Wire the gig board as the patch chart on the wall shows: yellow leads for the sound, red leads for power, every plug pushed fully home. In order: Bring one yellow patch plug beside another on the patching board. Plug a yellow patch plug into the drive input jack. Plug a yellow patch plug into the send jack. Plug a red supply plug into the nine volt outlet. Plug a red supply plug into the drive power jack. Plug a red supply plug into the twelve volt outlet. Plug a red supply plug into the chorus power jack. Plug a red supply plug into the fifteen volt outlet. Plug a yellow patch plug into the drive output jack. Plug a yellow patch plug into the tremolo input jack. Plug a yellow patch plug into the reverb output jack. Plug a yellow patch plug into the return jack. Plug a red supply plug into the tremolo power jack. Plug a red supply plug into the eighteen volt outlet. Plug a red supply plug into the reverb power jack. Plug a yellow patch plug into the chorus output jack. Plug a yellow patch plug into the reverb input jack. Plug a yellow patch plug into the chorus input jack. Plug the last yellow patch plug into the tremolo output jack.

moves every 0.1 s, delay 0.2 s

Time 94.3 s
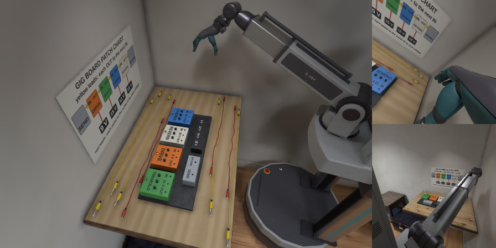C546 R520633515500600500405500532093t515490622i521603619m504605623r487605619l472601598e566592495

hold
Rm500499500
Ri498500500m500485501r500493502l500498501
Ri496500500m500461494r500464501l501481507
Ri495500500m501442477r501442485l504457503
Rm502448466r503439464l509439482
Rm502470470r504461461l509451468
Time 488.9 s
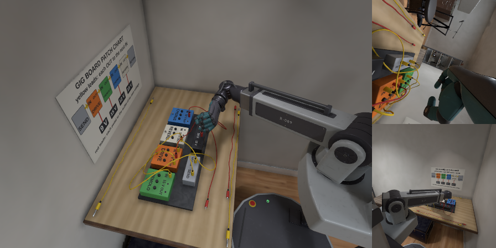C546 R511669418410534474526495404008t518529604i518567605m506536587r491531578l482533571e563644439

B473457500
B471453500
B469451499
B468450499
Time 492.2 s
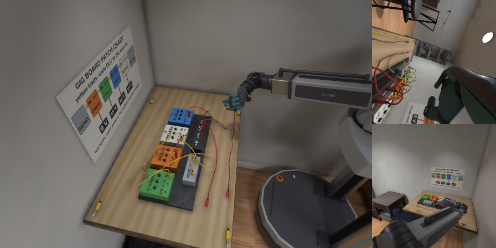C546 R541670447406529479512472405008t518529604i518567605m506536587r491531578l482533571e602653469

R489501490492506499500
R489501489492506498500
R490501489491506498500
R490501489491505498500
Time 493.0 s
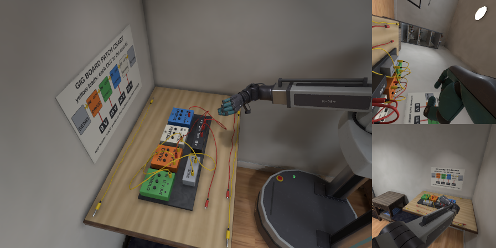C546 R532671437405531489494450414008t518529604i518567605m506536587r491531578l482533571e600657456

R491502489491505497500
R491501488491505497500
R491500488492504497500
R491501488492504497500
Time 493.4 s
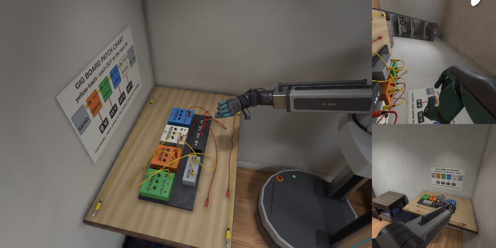C546 R529671432406534492485439422008t518529604i518567605m506536587r491531578l482533571e599659449

R491501488491505497500
R492501488491504497500
R492501488491504496500
R492501488491504496500
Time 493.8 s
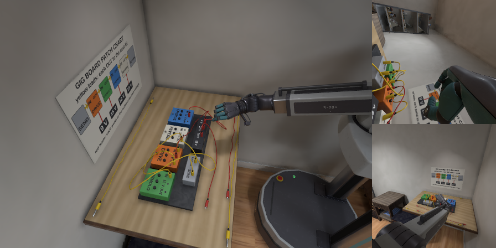C546 R525671427408538493477431431008t518529604i518567605m506536587r491531578l482533571e597660442

R492501488492504496500
R492501488492504496500
R493501488491504496500
R493501488491504496500
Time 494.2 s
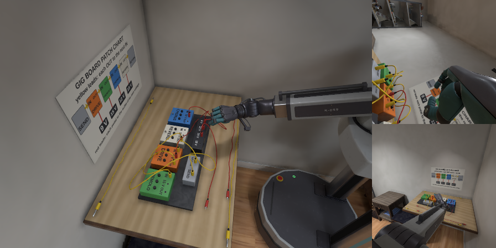C546 R522672421410543493469425442008t518529604i518567605m506536587r491531578l482533571e596660436

R493501488491503496500
R493501488491503496500
R493502488492503496500
R493502489492503496500
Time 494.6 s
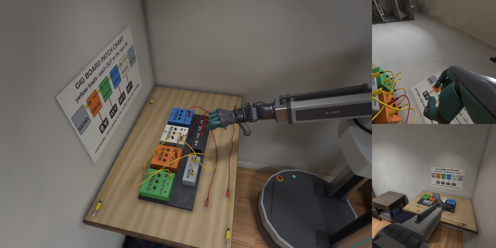C546 R519673416412547492461420454008t518529604i518567605m506536587r491531578l482533571e594660429

R493502488491503496500
R494501488491504495500
R494501488492503495500
R494502489491503495500
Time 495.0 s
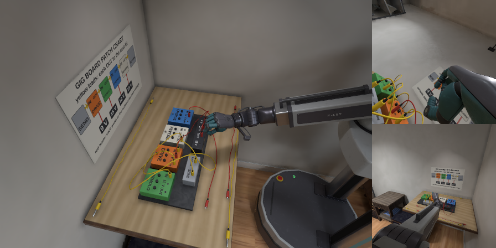C546 R516674410415552490454418466008t518529604i518567605m506536587r491531578l482533571e593660423

R494502489491503495500
R494502489492503495500
R495502489492503495500
R495502489491503495500
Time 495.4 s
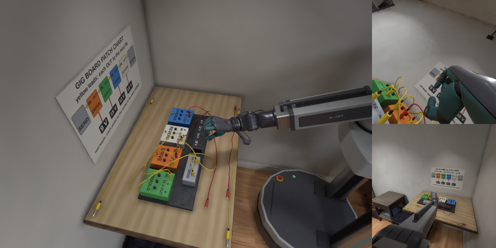C546 R514675405419557487446418479008t518529604i518567605m506536587r491531578l482533571e591659417

R495502488491502495500
R495503489492502495500
R495503488492503495500
R495503488492503494500
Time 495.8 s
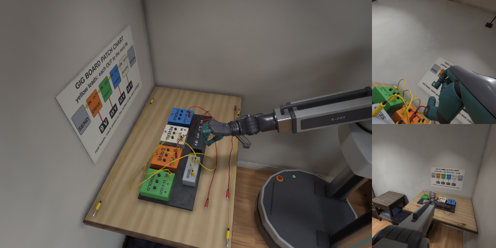C546 R512676399423561482440421491008t518529604i518567605m506536587r491531578l482533571e589658412

R495504487492502494500
R495504486493502493500
R495506482496502492500
R495508478499502490500
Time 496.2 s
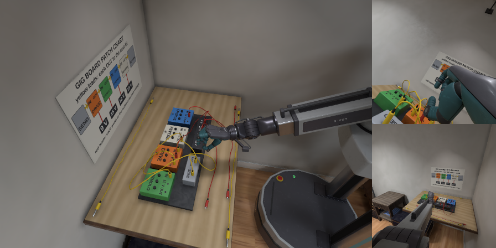C546 R510678393427565478433426502008t518529604i518567605m506536587r491531578l482533571e587657406

R495509476500501490500
R495509476500501490500
R497511477501501490500
R499513477502501489500
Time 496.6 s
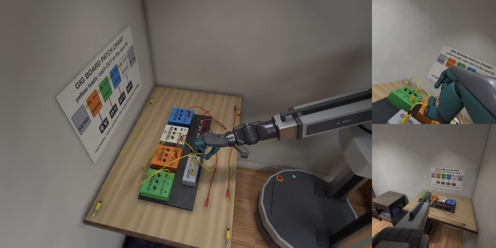C546 R508682383437574478423436505008t518529604i518567605m506536587r491531578l482533571e584654397

R501514478503501489500
R501513479503500490500
R501508487502500493500
hold
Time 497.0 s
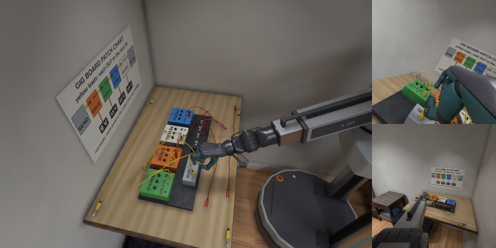C546 R509687374448584482415448504008t518529604i518567605m506536587r491531578l482533571e581653388

R500500500
hold
hold
R501505496498501496500
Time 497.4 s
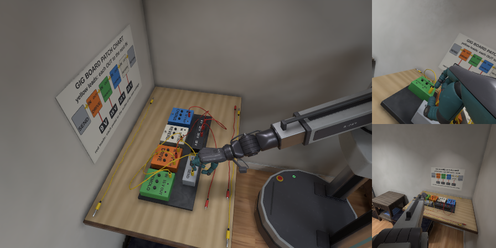C546 R509689371452586483412452504008t518529604i518567605m506536587r491531578l482533571e581652387

R503510491497502493500
R503513488497503491500
R503512489497504491500
R503511491495504491500
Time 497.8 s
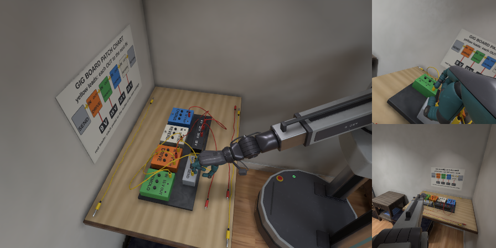C546 R510693368459589481409460508008t518529604i518567605m506536587r491531578l482533571e580653384

R503509494494504492500
R503509495494504493500
R503508495494504493500
R503509496494504492500
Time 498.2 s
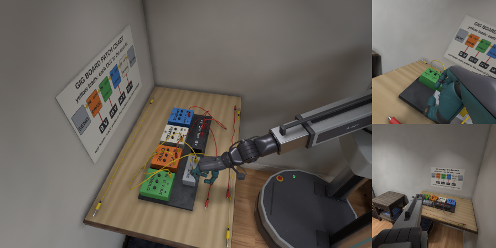C546 R512697364468592477406471516008t518529604i518567605m506536587r491531578l482533571e578653381

R503509496494504492500
R503509496495504493500
R504510496495504493500
R507518493495504491500
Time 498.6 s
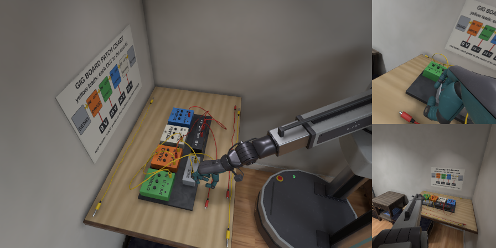C546 R514701362476593471404483524008t518529604i518567605m506536587r491531578l482533571e576653379

R510526490495503490500
R511528491497501492500
R510527494500499494500
R506522496501499496500
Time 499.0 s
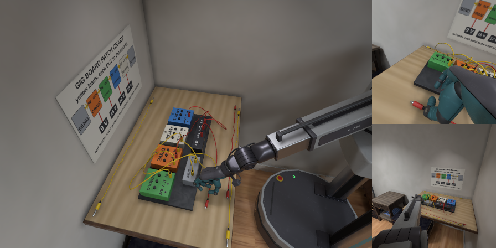C546 R518711358487593466404496528008t518529604i518567605m506536587r491531578l482533571e575658376

R503517498
R501508500500500499500
hold
hold
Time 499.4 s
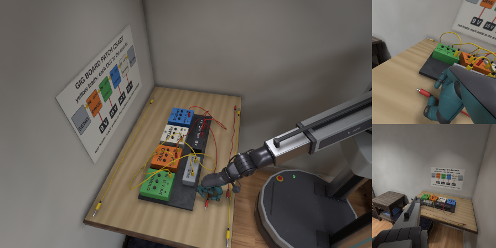C546 R520718356490594467404500528008t518529604i518567605m506536587r491531578l482533571e575663375

hold
hold
R500500502
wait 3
R499501499
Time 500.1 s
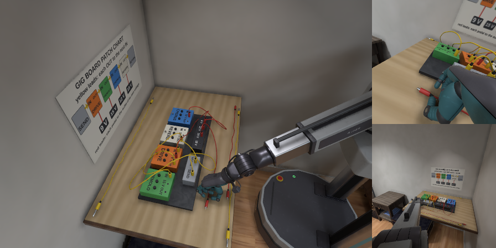C546 R520718357490594467404500528008t518529604i518567605m506536587r491531578l482533571e575663375

R498504495501499500500
R497507492
R497508493
R498508495
R499507497
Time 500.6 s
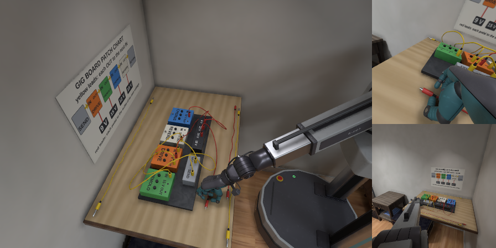C546 R520720354491594468404500527008t518529604i518567605m506536587r491531578l482533571e574665373

R499506499
R499505501
R500505501
hold
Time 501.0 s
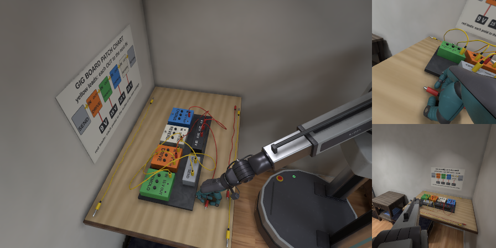C546 R519722353490594468404499527008t518528604i518566605m506536587r491531578l482533571e574667372

hold
Rt500505499i500496499m500499498r500500498l501500499
Rt500509497i501491497m500498496r500499496l501499496
Rt501513496i502488495m500498496l502499496
R500503501m500498496r500499496l502499496
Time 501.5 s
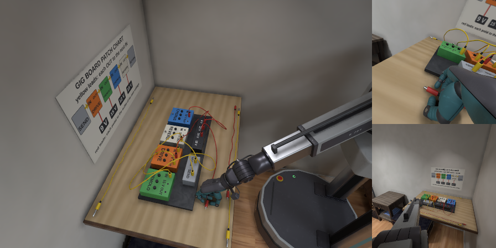C546 R519723353490594468404499527006t518530603i518566604m506536586r491531578l482532570e574667372

Rt500506499i501495499m501498496r500499496l502500496
R499502501t499502501i499500502m501499496r500499496l501499496
R499503501t498497502i498505503m500499496r500499496l501499496
R499504501t499499501i499502501r500499496l500500498
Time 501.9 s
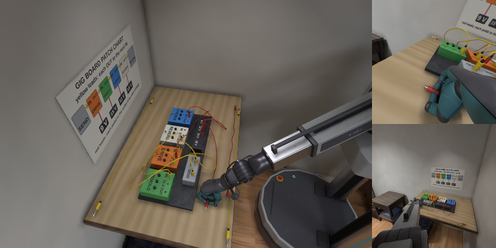C546 R520723353491594468404500527000t519536602i520558602m507533581r492530573l483531564e574668372

Rt499503499i500497499m500500498r500500497l500501500
Rt500508498i501493497m500500497r500500497l500501500
Rt500509497i502492496m500500496r500500496l501500498
Rt500511496i502490495m500499496l501500497
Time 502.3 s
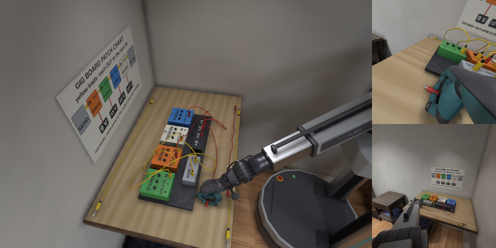C546 R519723353490594468404499527000t519537601i519559602m507533577r492529570l483531561e574668372

Rm500499496r500500496
Rm500500496r500500496l500500498
Rr500500496
hold
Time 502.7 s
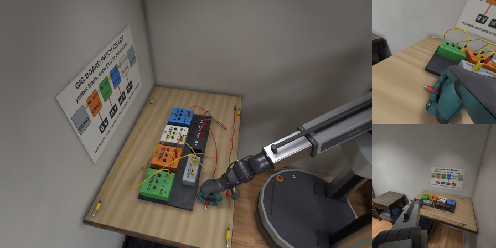C546 R520723353491594468404500527000t519538602i519558602m507532572r492529566l483531558e574668372

R499501501500500499500
R499495501
R499485502501500499500
R499473502503500499500t500509495i501492496
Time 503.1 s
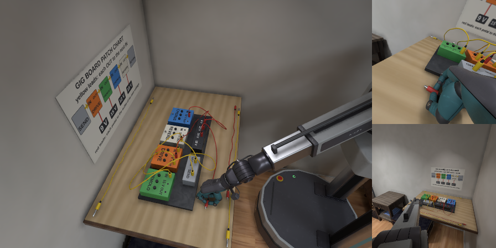C546 R520723353491594468404500527000t519538603i519558602m507533570r492529564l483531557e574667372

R499463503506499498500t500505497i500496499m500500499
R497453503511498497500t501504497i501497499
R496450503515496496500t501505497i501496498
R495452502517495496500t501506496i501494497
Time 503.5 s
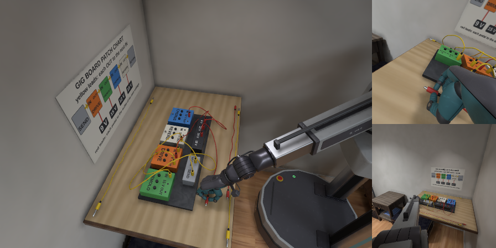C546 R519711354494596474403501526000t517538603i519559603m507533570r492529564l483531557e572653370

R494458503518494496500t501507496i501493496
R494464503518494496500t501509495i501492495
R493469503518493496500t501510494i502491494
R490472503518493497500t501511493i502490494
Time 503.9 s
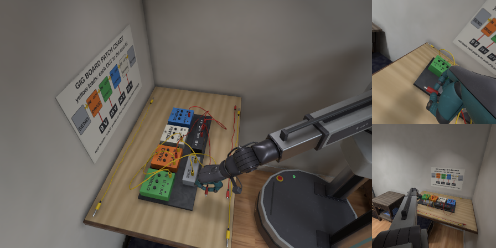C546 R517691355500600498402500519000t518538603i519558603m507533570r492529564l483531557e568636362

R488475503518492498500
R485478504518491498500t501512493
R483481505518491498500i502490495
R482482505517491499500t501509495i501493497
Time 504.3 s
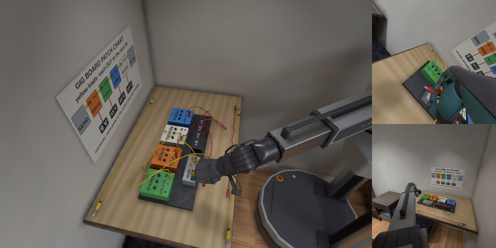C546 R513680357502597524400500508000t518538603i519558603m507532570r492529564l483531557e562628355

R482485505517491500500t501510494i501492496
R481488505517491501500t501511493i502491495
R481492505517490502500t501513492i502489494
R481497506517490502500
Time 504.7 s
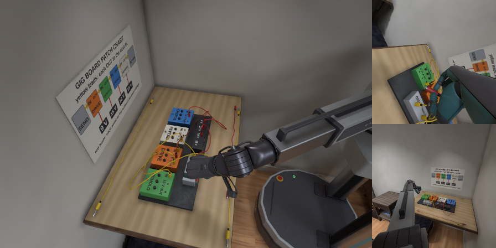C546 R505673360498588548400501494000t518538603i519558604m507532570r492529564l483531557e556625350

R480502506517490503500t502513492
R479506506516490503500
R479510507516489503500
R478514508516489504500
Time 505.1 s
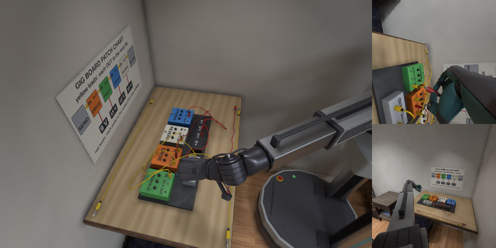C546 R497672362487573567402501480000t518538604i519558604m507532570r492529564l483531557e552631347

R478518508515489505500
R477521508515489505500
R477525508515489506500
R476532510515490507500
